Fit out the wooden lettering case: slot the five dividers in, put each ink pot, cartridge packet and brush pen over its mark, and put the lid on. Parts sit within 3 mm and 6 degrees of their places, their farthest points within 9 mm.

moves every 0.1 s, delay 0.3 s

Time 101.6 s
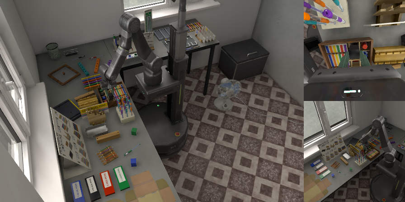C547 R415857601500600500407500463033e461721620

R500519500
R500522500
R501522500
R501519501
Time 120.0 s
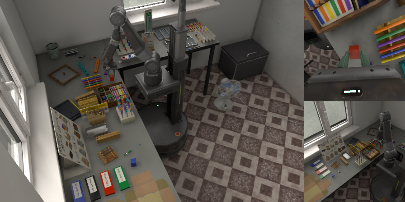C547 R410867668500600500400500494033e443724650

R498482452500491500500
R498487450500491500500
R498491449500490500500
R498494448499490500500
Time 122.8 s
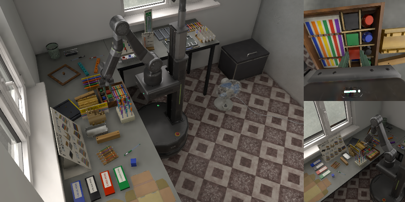C547 R407871622500600500407500464033e443728622

hold
hold
hold
hold
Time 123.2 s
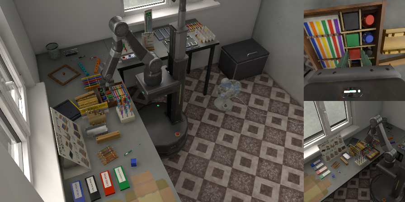C547 R407872622500600500407500464038e443728622

R500490500
R500478500
R502462498
R503451495
R506446488
R508448481500501500508
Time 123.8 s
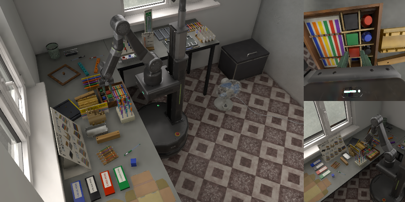C547 R407866622500600500407500464038e451723626

R511455471500502500500
R515464462500502499500
R518477453500502499500
R519488449500503500500
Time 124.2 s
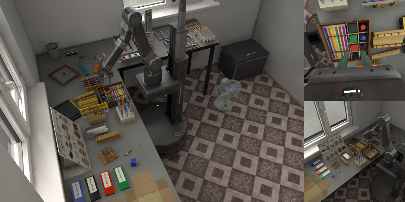C547 R409843615499600500406499465038e470715633

R520496447499503500500
R520499446499503500500
R520501446499503499500
R520502446500503499500
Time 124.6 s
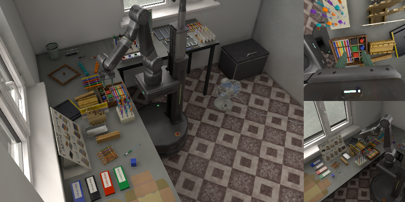C547 R417835595499600501405500469046e476714630

R520502446500503500500
R520502446499503500500
R520502446499503500500
R520501446499503499500
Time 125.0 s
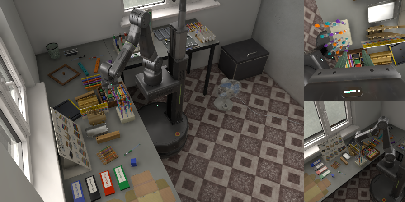C547 R425835572500600501404500473046e476717619

R520501447499503499500
R520501448499503500500
R520501447499503500500
R520500447499503500500
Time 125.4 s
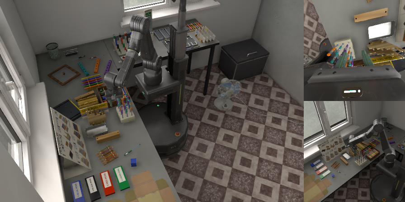C547 R434835549500600500403500477046e477721607

R520500448500503500500
R520500448500503500500
R519501448499503500500
R519501448499503500500
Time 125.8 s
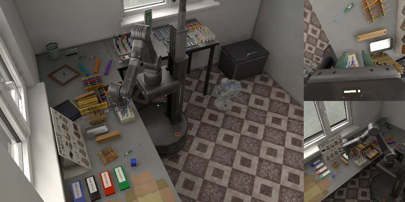C547 R442836525500600500402500482046e479728593

R520500448
R520501447499502499500
R519507449499503499500
R519515451499503500500
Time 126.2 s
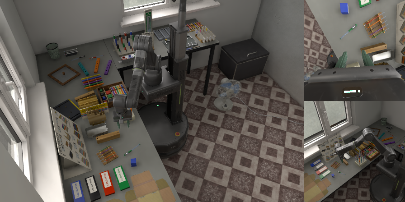C547 R450836502499600501401500486046e482739578

R517526457499503500500
R514536464
R509544475500501500500
R507547484500501500500
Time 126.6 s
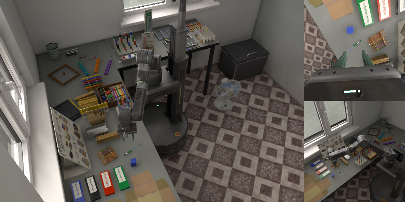C547 R458841480500600500400500490046e485755562

R504541492499501500500
R501530498
R500517501
R500509501
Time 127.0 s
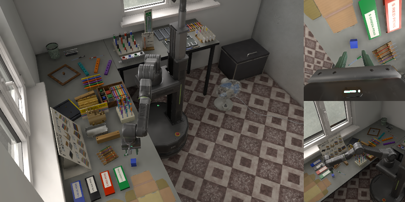C547 R462860470500600501400500492046e486770553

hold
hold
hold
R500499502
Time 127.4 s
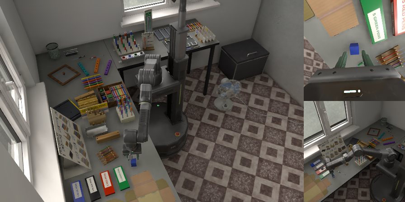C547 R462867469500600500400500492046e486772552

R500500502
R500504501
R500508501
R501512501
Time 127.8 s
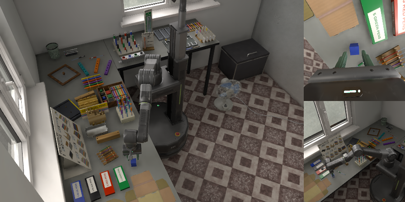C547 R462867470500600500400500492046e486772552

R501513501
R501510501
R500505501
R500502501
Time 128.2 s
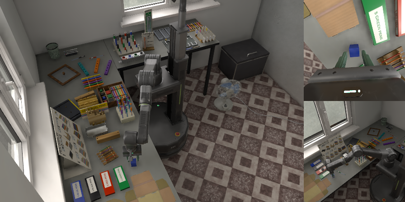C547 R462872470500600500400500492046e486775551

hold
hold
R500499501500499500497
hold
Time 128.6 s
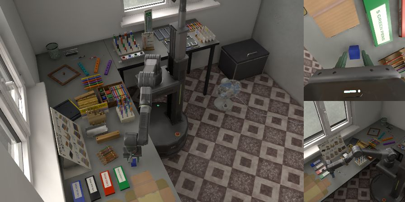C547 R462874469500600500400500492046e486776550

hold
hold
hold
R501498501500500500497
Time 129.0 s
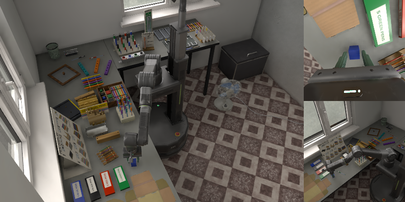C547 R462874469500600500400500492046e485776550

hold
R500499501500500500497
R500499502
R500499502499500500497
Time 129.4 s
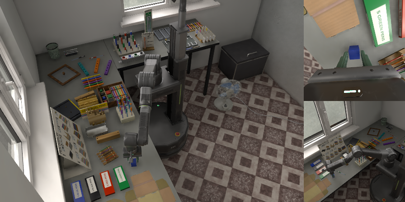C547 R462874469500600500400500492040e486776550

hold
R500499501500500500497
hold
R501499501500500500497
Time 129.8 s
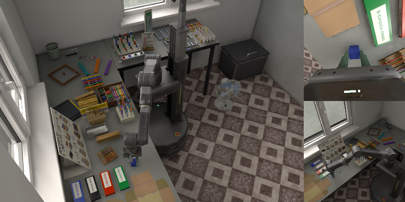C547 R462874470500600500400500492034e485775550

hold
R501499501500500500497
hold
R500499501
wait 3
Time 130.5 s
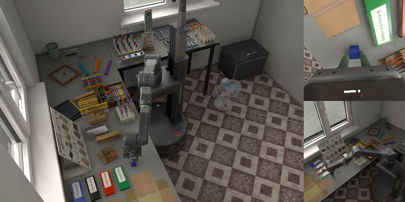C547 R462874470500600500400500492033e486776550

hold
R500498502
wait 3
R500489501
R500478501
R500463501
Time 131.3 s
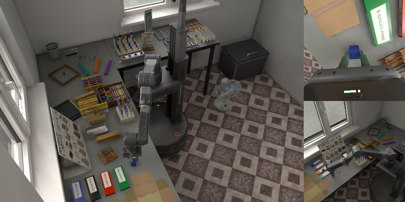C547 R462874470500600500400500492033e485775550

R500453503
R499446505
R498444509
R495445516
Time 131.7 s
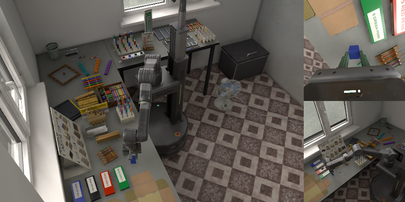C547 R462860470500600500400500492033e486768554

R493448523500499500500
R489456532500498500500
R486465540500498500500
R483476547500498500500
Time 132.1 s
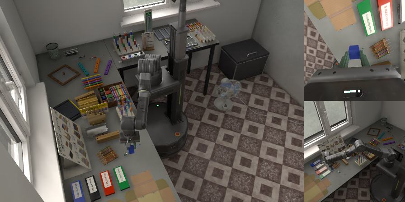C547 R460837476500600500400500491033e485755562

R482486551500497500500
R481494553501497501500
R481498554501497501500
R481499554500497500500
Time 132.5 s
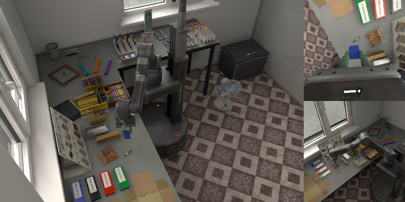C547 R453827495500600499401500487033e483738578

R481499554500497500500
R480499554501498500500
R481499554501498500500
R481499554500497500500
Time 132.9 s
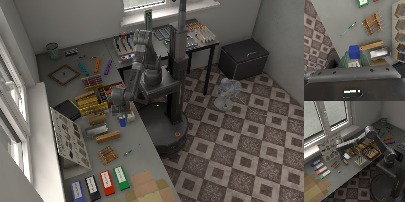C547 R445826518500600499401500483033e480727594

R481499554500497500500
R480499554501497500500
R481499553501497500500
R481499553
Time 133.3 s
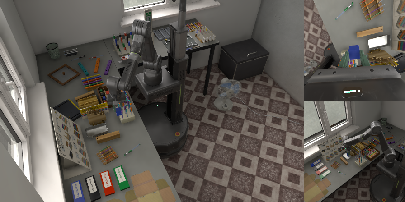C547 R436826541500600499402500479033e479720608

R481499554500498501500
R480500554500497501500
R480500554501497500500
R480500553501497500500
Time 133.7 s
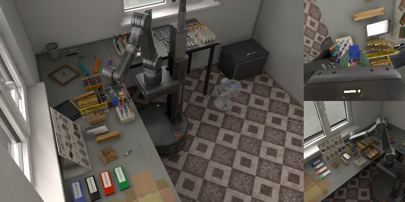C547 R428826563500600500403500476033e479716621

R480499553500497500500
R481499553500497500500
R481499554501498501500
R480500553501498501500
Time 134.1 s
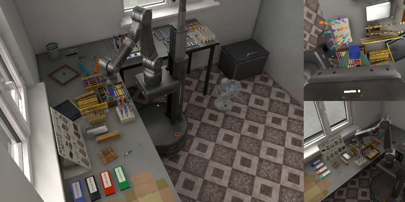C547 R420827586500600499404500471033e479714632

R480502553501497500500
R480507552501497500500
R481514550501497501500
R483526544
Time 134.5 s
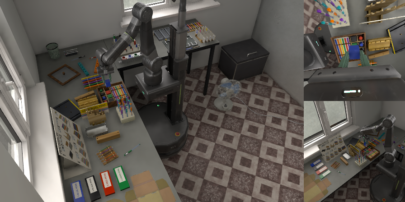C547 R412827609500600500405500468033e479713638

R486537536500498500500
R489545525
R493548516
R497541508
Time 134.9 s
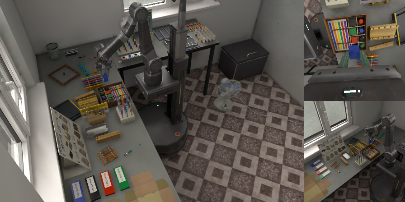C547 R405837628500600499407500464033e470714639

R500530503
R500517501
R500509500
R501503500
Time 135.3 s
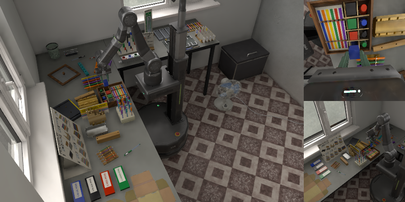C547 R403855633500600500407500464033e455720634

hold
hold
hold
hold
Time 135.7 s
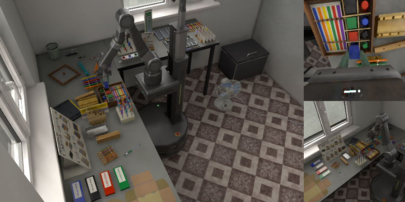C547 R403857633500600500407500464033e453721634

hold
R501500499
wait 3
R501506500
R501513500
R501519500
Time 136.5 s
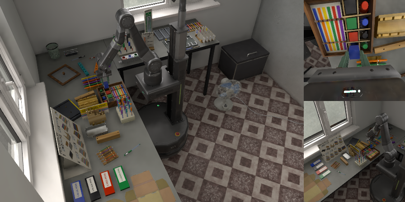C547 R403858632500600500407500464033e453721633

R501521500
R501522500
R500519500
R500514500
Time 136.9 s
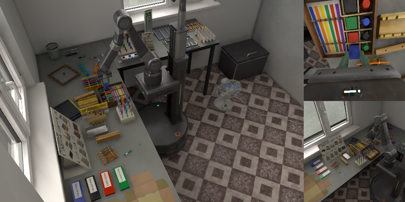C547 R403864632500600500407500464033e446724631

R501509500500500500505
hold
hold
hold
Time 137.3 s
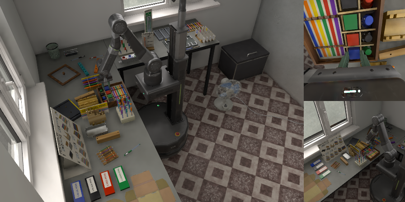C547 R403871632500600500407500464033e440728629

hold
hold
R501491501
R500482502500501500500
R495480506500508501500
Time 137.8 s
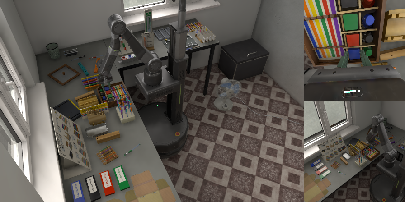C547 R403872632500600500407500464038e439728628

R489484511500514500497
R485489515500518500500
R485493516500519500500
R485496515501519500500
